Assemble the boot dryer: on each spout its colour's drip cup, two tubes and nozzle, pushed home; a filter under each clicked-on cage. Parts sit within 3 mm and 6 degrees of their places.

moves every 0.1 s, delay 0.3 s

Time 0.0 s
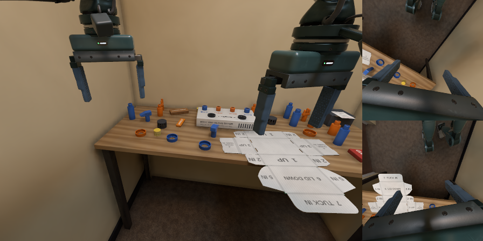C527 R547540316500600500402500480110e606497271 L461535342500600500402500481110e426493278 E488527

hold
R500498500 L500498500
R500492500e500492500 L500492500e500492500
R500484500e500483500 L500484500e500483500
R500477500e500477500 L500476500e500478500
R500472500e499476499 L500472500e502477500
R500474500e499477500 L500475500e501478500
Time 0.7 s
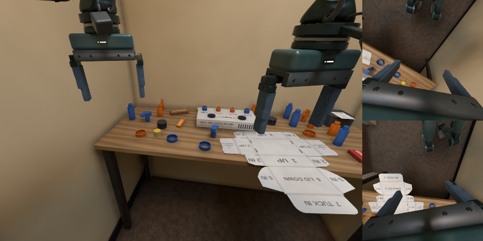C527 R547540316500600500402500480110e606498271 L461534342500600499402500481110e426494277 E488527

R500477500e500478500 L500478500e500478500
R500479500e500479500 L500479500e500479500
R500479500e500479500 L500479500e500479500
R500480500e500479500 L500479500e500479500
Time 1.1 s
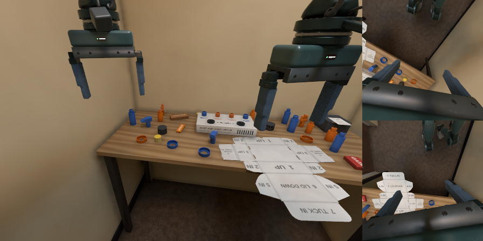C527 R547538316500600500402500480110e606497271 L461533342500600500402500481110e426494278 E488527

R500480500e500479500 L500480500e500479500
R500484500e501481501 L500483500e498479500
R500490500e502486501 L500490500e497484500
hold
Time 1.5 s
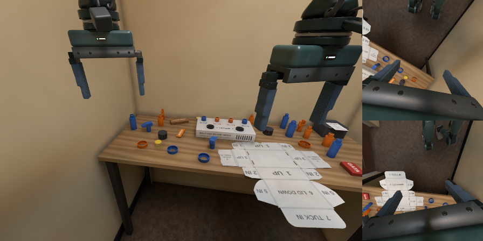C527 R547538316500600500402500480110e606497271 L461533343500600500402500481110e426494278 E488527

R500500500
hold
hold
hold
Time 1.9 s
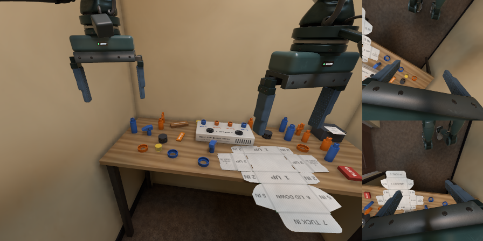C527 R547540316500600500402500480110e606497272 L461535343500600500402500481110e425493278 E488527

hold
R502500501500501500500
R506500502501502501500
R510500503501504502500e507504493
R514501503501506502500e508505491
R517501503501507503500e510507489
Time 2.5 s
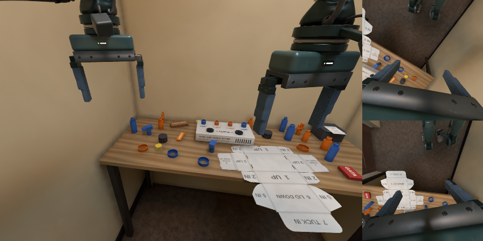C527 R547540316500600500402500480110e606497271 L461535342500600500402500481110e426493278 E488527

R520502504501508504500e513510488
R523503505502509505500e515513487
R524506504502510505500e516516487
R526509504501511506500e517519486
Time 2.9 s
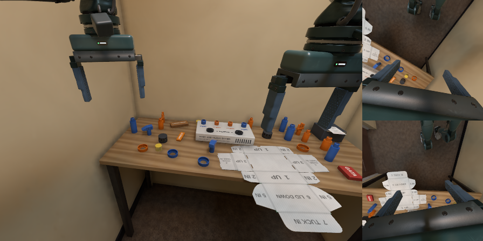C527 R553540317497600502401497487110e610499268 L461534343500600500402500481110e426493278 E488527

R526511504500511507500e517522487
R526514504500511507500e517525488
R523517503499510508500e517529490
R520521504499509509500e516531492
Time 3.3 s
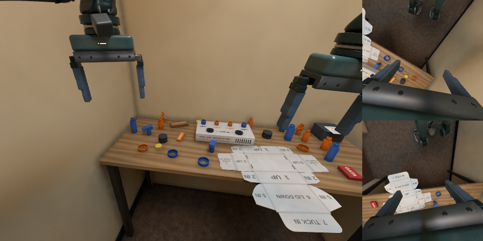C527 R562543319489599505401489501110e617506262 L461535343500600500402500481110e425493278 E488527

R516524505498508509500e515534495
R510527505498507509500e513536499
R504529506497505509500e511537503
R497530507497503509500e507535509
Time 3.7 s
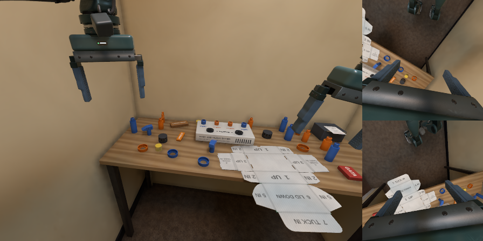C527 R572550321478597506404477516110e624518258 L461534343500600499402500481110e425493278 E488527

R491531508496501508500e505536513
R484530508496499507500e502535519
R477529509496497505500e498533524
R472527508497495504500e495529528
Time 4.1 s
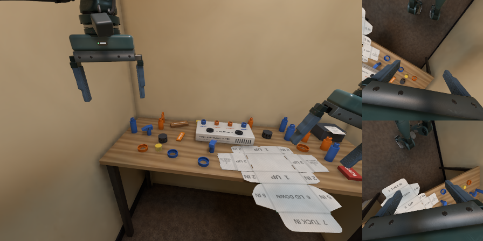C527 R574561324465593505410465524110e629534259 L461535343500600500402500481110e425493278 E488527

R467525508497493503500e492525530 Le501499500
R464522507498492501500e490519532
R461518507499491499500e487513535
R461517505499490497500e484507536
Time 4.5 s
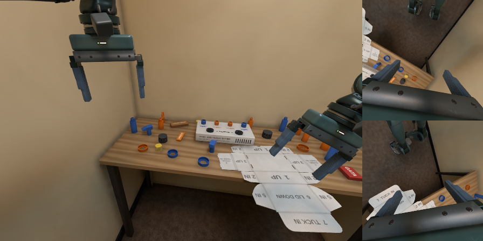C527 R565573327457590498412458523110e628547268 L461534342500600500402500481110e425493278 E488527

R464514503500490496500e483501534
R466512502501490494500e482498532
R469511501502491493500e480494531
R473510501503491492500e481488528
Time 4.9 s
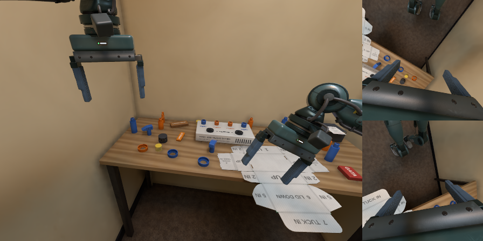C527 R550581330458590491410459513110e623553282 L461535343500600500402500481110e426493277 E488527

R477508501504492491500e482486525
R481506501504493490500e481484522 Le500501500
R485505501504493490500e482482519
R489505502505494491500e484483515
